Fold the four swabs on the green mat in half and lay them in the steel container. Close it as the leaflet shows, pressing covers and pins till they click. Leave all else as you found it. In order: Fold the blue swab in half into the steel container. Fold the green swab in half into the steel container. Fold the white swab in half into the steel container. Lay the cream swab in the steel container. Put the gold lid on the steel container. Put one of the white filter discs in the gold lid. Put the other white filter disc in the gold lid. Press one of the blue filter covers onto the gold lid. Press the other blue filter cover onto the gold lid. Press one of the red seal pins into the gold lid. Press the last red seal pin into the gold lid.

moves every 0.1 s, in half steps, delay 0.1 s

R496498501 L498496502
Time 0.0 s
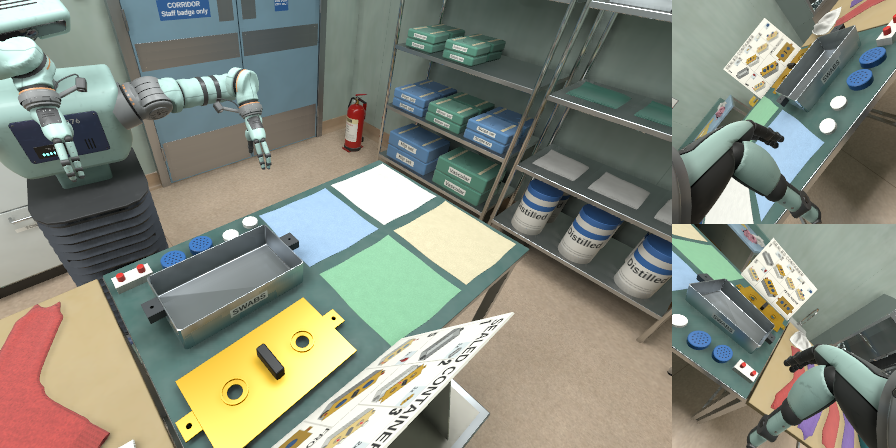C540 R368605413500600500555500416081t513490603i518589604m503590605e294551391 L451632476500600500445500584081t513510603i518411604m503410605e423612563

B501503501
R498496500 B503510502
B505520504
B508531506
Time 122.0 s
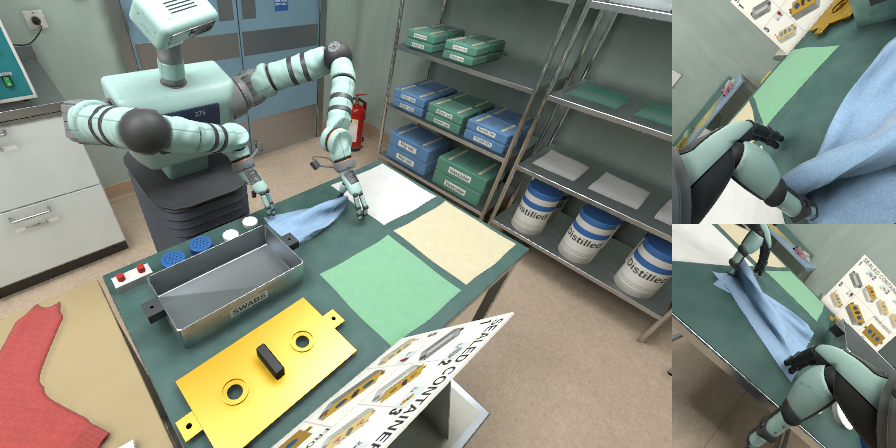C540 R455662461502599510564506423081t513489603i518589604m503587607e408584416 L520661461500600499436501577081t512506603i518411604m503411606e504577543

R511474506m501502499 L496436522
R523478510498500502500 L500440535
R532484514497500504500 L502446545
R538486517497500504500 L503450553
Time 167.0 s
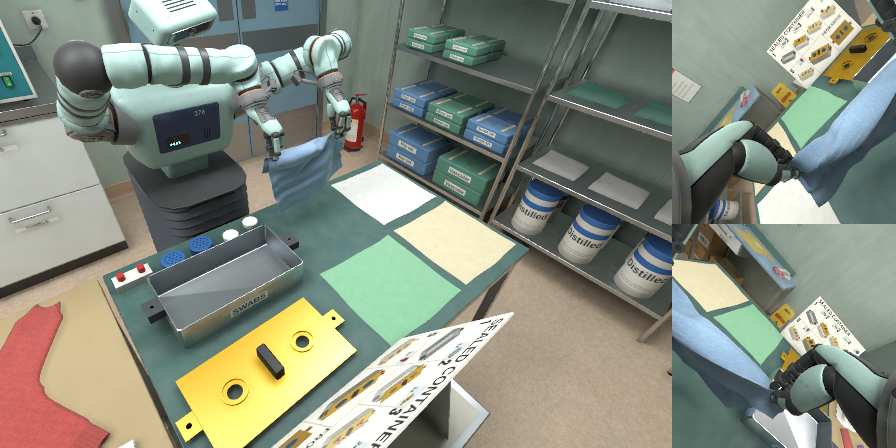C540 R469607438501600500564500423000t511532603i518541605m503546603e390556416 L507607470500600499436501577000t513468605i517458605m503460606e504574561

L496496499
hold
hold
hold
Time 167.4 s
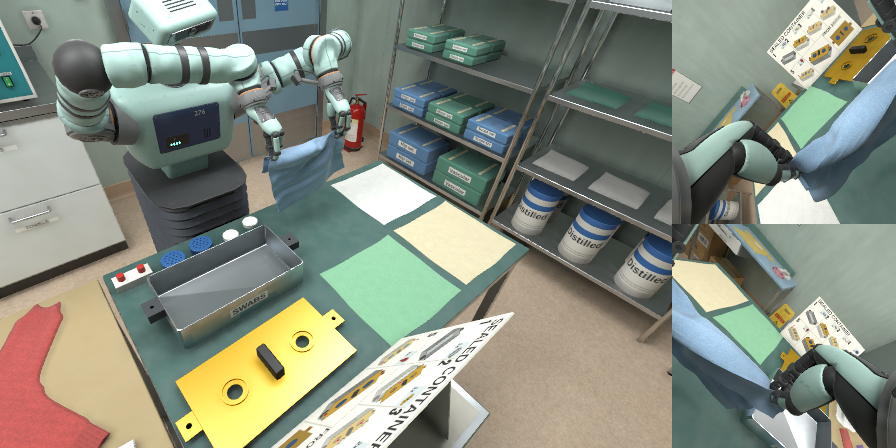C540 R469607438501600500564500423000t511532603i518541605m503546603e390556416 L507607470500600499436501577000t513468605i517458605m503460606e504574561

hold
hold
hold
hold
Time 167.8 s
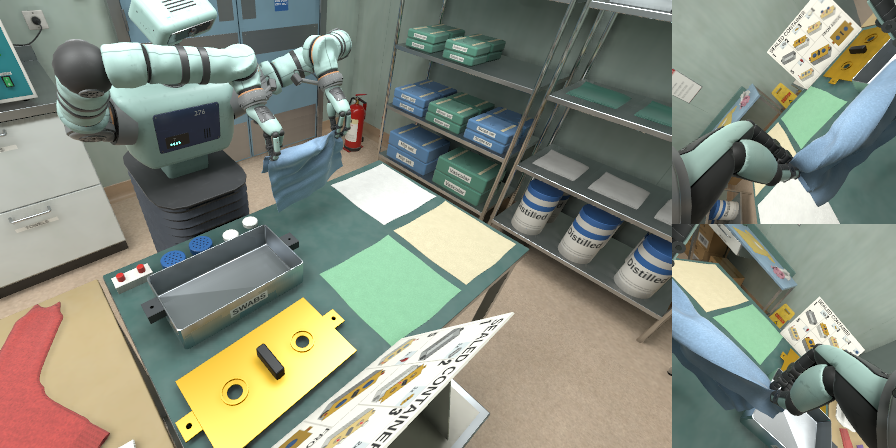C540 R469607438501600500564500423000t511532603i518541605m503546603e390556416 L507607470500600499436501577000t513468605i517458605m503460606e504574561

hold
hold
hold
hold
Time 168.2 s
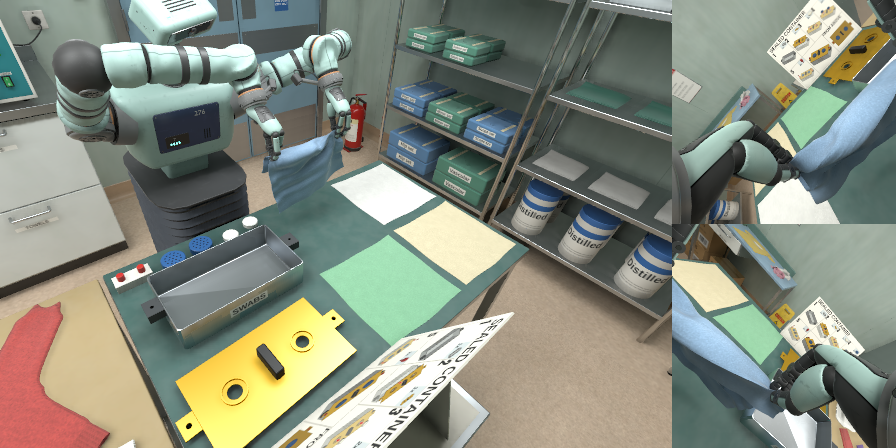C540 R469607438501600500564500423000t511532603i518541605m503546603e390556416 L507607470500600499436501577000t513468605i517458605m503460606e504574561

hold
hold
hold
hold
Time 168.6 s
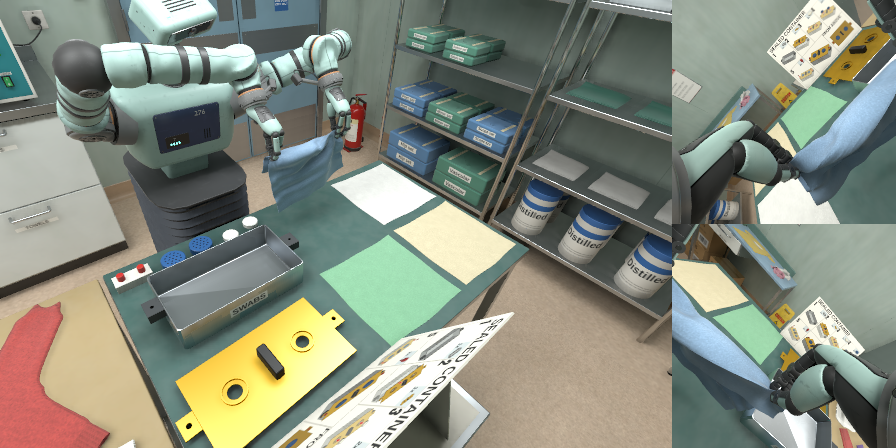C540 R469607438501600500564500423000t511532603i518541605m503546603e390556416 L507607470500600499436501577000t513468605i517458605m503460606e504574561

hold
R493494495 L492496497
R488492490 L488494490
R482492485500498500500 L483494483
R477490478 L477494478
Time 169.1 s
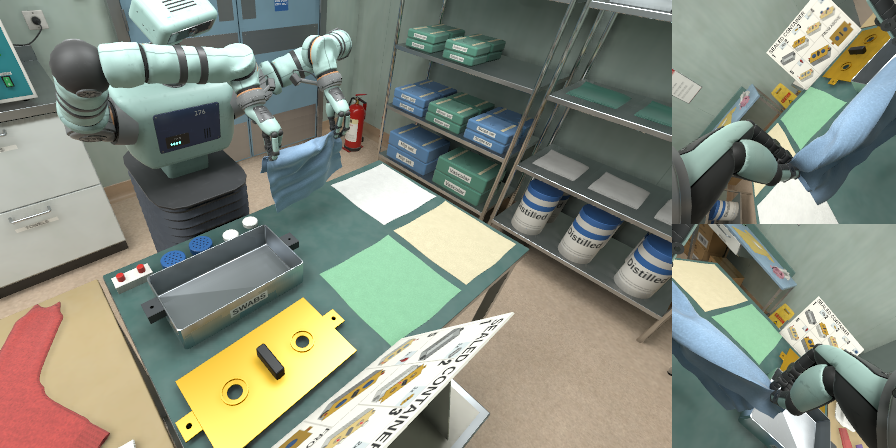C540 R468606437501600500564500423000t511532603i518541605m503546603e388556415 L506607469500600499436501577000t513468605i517458605m503460606e504573560

R473486471 L472492473
R469484466 L467492468
R464482461 L462492461
R459480456 L459490456
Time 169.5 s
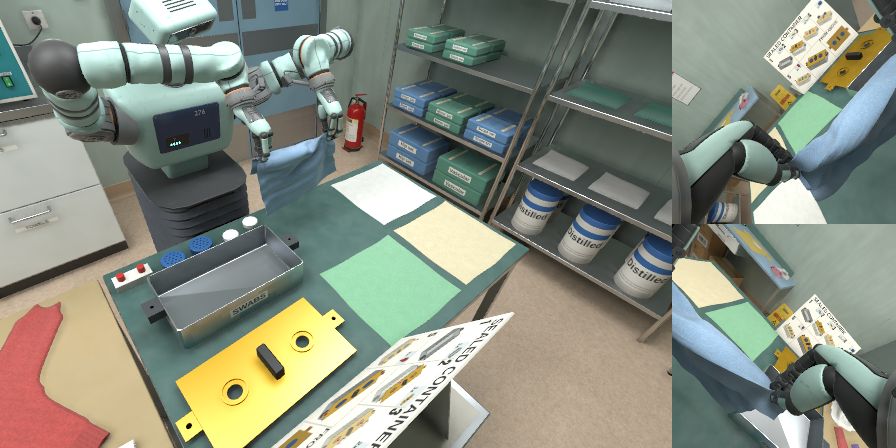C540 R463604431501600500564500423000t511532603i518541605m503546603e382555411 L500606462500600500436500577000t513468605i517458605m503460606e505571552

R457478454 L457490456
R459478454 L457492456e494476442
R459480454 L459492456498498500500
R459480454500498502500 L457490456
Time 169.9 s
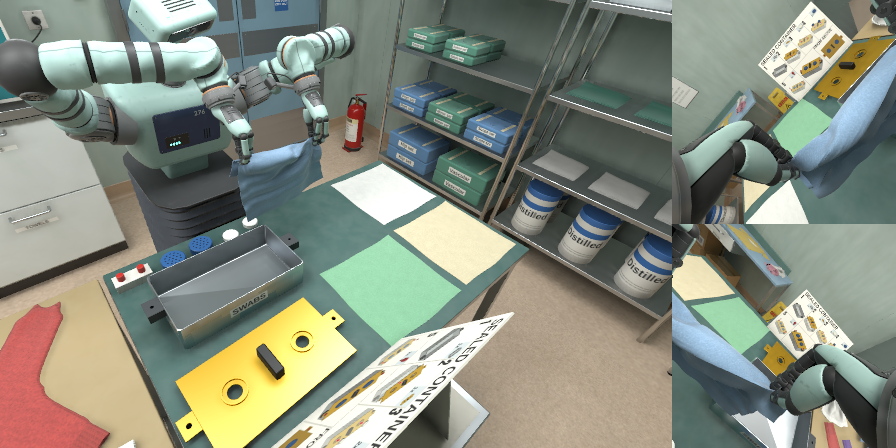C540 R454600420501600500564500423000t511532603i518541605m503545603e370555406 L492605452500600500436500577000t513468605i517458605m503460606e505566540

R459482454 L457492456
R457486454 L457494454500500500500
R457490454 L459496454
R459494454 L459498454
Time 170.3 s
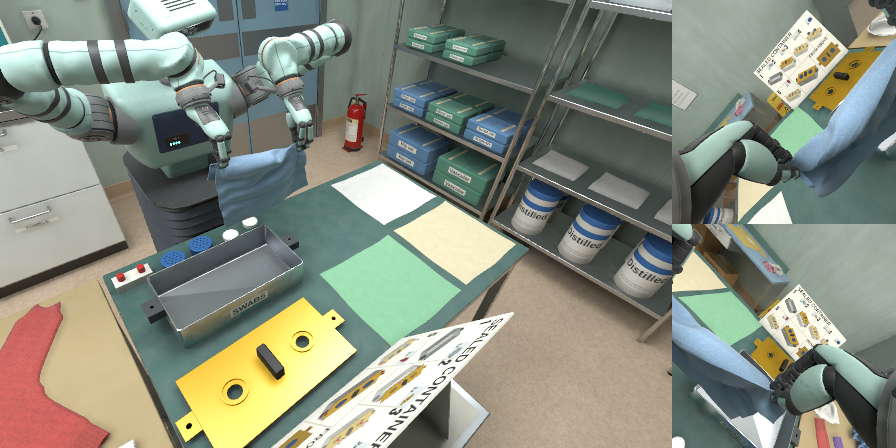C540 R445597410500600500565500424000t511532603i518541605m503545603e359556402 L483603442500600500435500576000t513468605i517458605m503460606e502561527

R459498456498500500500 L457500456
R457500456 L457502456
R457500454 L459504454
R459500454 L459504454
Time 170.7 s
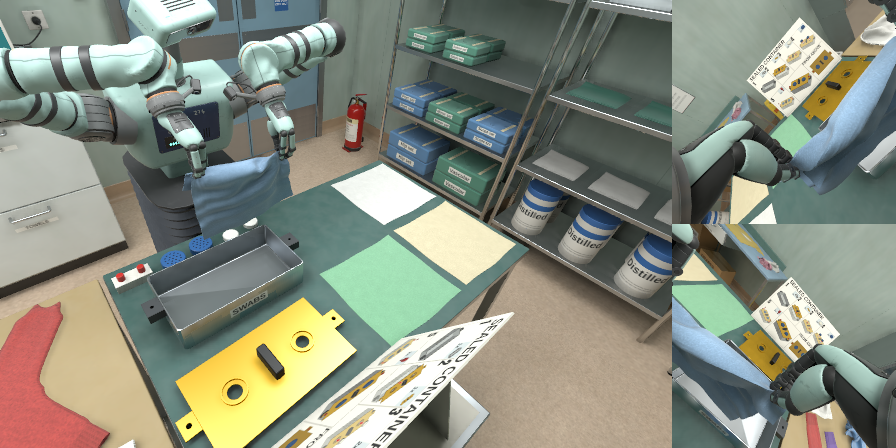C540 R436597399500600500565500424000t511532603i518541605m503545603e347559399 L473604432500600500435500576000t513468605i517458605m503460606e497559514

R459500454 L459502456
R459502456 L459502456
R462502461 L462502461
R469500466 L469502466
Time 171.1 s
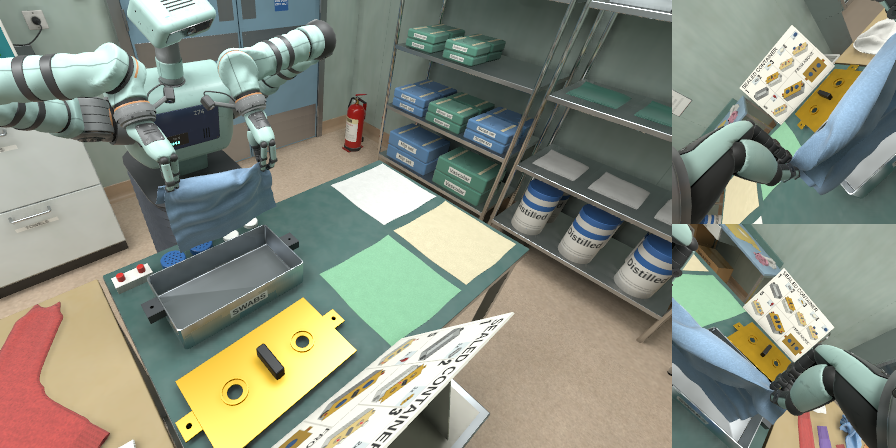C540 R427598389500600500565500424000t511532603i518541605m503545603e337563398 L464605421501600500435500576000t513468605i517458605m503460606e490558502

R474498473 L474502473
R479498480 L479500480
R486498485 L484498485
R490498490 L490498490
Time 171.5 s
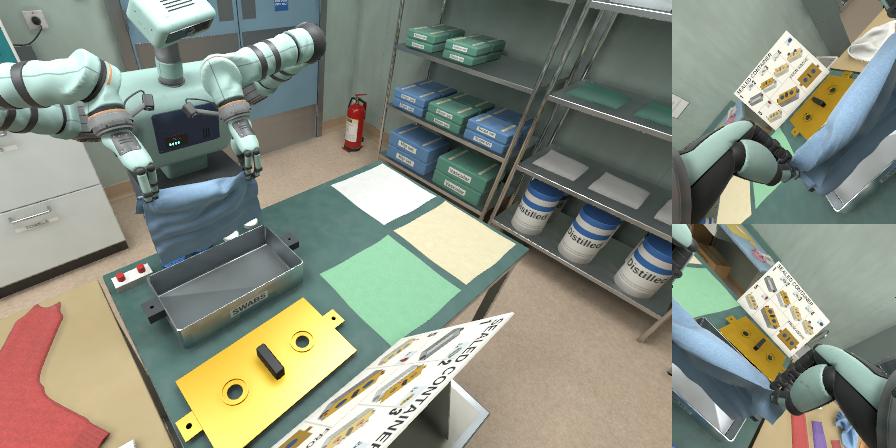C540 R421599382500600500565500424000t511532603i518541605m503545603e331566398 L458606414501600500435501576000t513468605i517458605m503460606e484558495

hold
R500496502 L500498502
hold
hold
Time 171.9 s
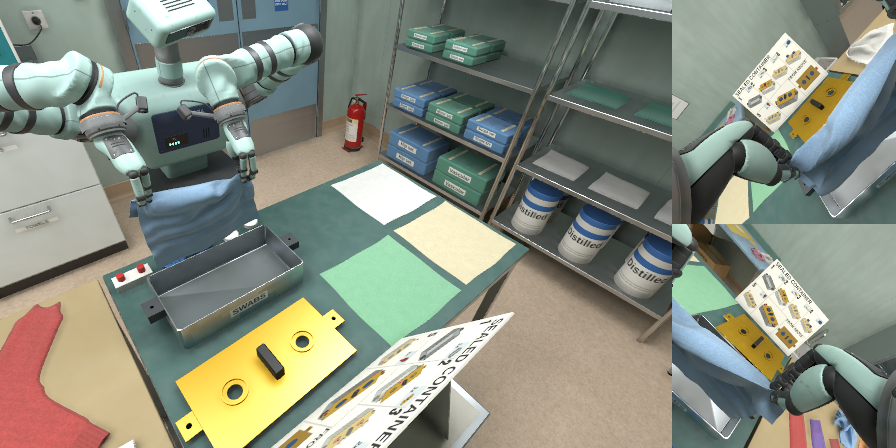C540 R419599380500600500565500424000t511532603i518541605m503545603e330566398 L457607412501600500435501576000t513468605i517458605m503460606e483559493

hold
hold
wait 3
R503496507 L501496506
hold
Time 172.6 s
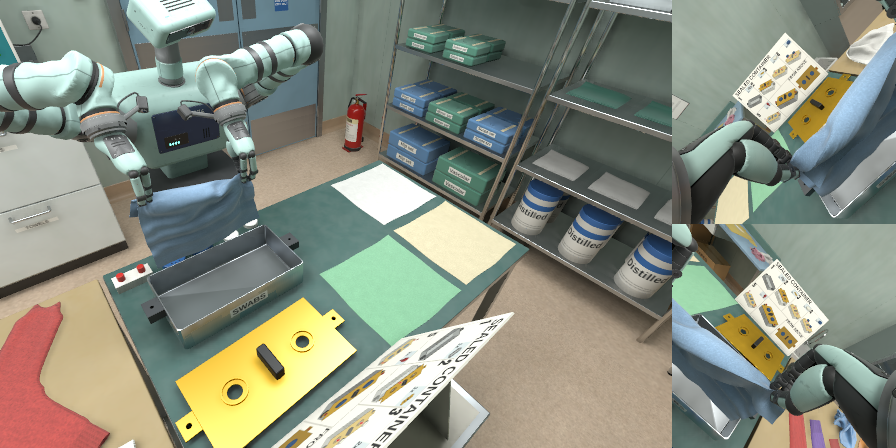C540 R419599380500600500565500424000t511532603i518541605m503545603e330566398 L457607412501600499435501576000t513468605i517458605m503460606e483559493

R501496506 L501498504
L501498504
hold
hold
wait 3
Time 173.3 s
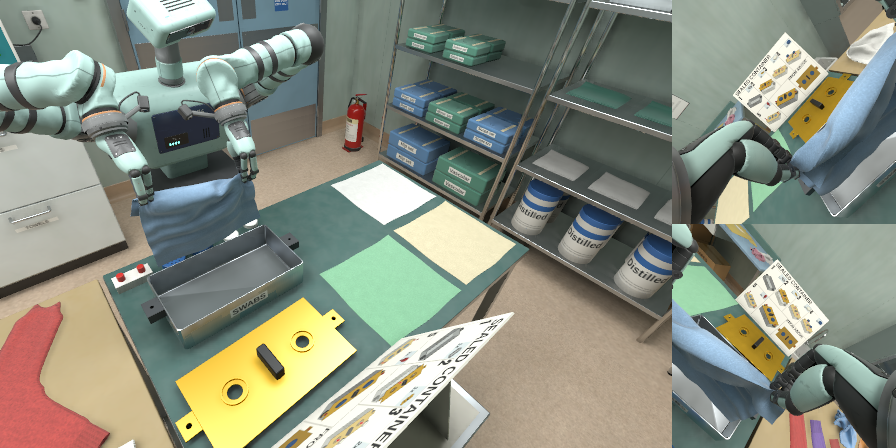C540 R420599380500600500565500424000t511532603i518541605m503545603e330566398 L457607412501600499435501576000t513468605i517458605m503460606e483559493

R499502504 L499502504
R499508504 L499508504
R499512504 L499512504
R499518504 L499516504
R499524504 L499524504
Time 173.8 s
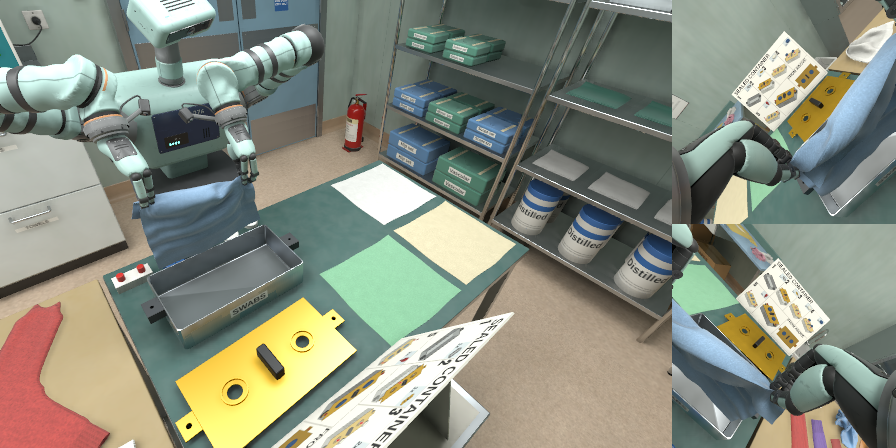C540 R420601381500600500565500424000t511532603i518541605m503545603e330567398 L457609412501600500435501576000t513468605i517458605m503460606e484559493

R499528506 L499528506
R499530506 L499530506
R499530506 L499530504
R497530504 L497530506
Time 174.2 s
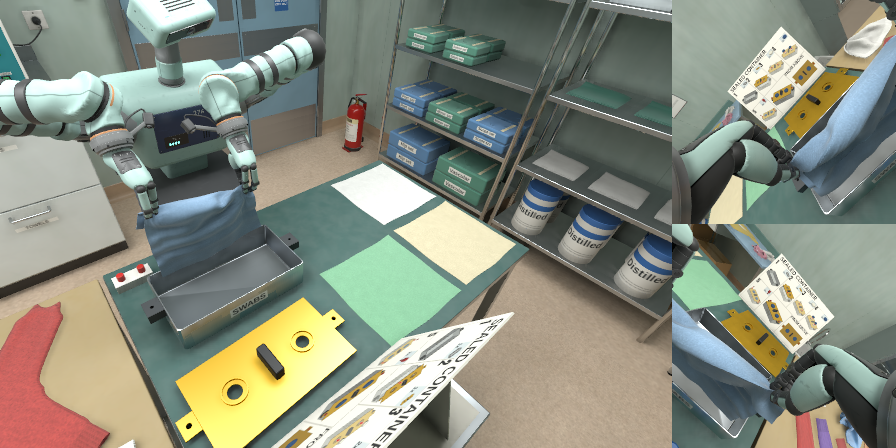C540 R419608381500600500565500424000t511532603i518541605m503545603e329569397 L457615413501600499435501576000t513468605i517458605m503460606e485562492

R497530504 L497530506
R499530506 L499528504
R499530506 L499528504
R499530504 L499530506
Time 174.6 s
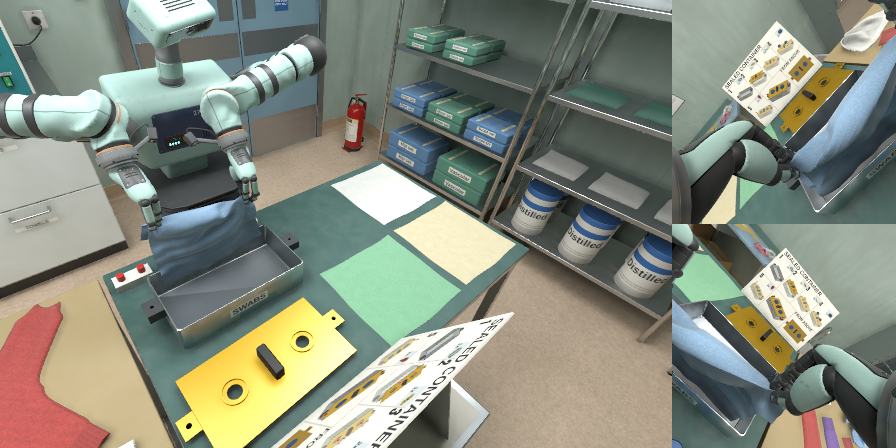C540 R419615381500600500565500424000t511532603i518541605m503545603e328571396 L456623413501600499435501576000t513468605i517458605m503460606e486565490

R499528504 L501528504
R504526499500500498500 L504526499
R509524493498500498500 L507524493498500498500
R512522488496500497500 L512522488496500497500
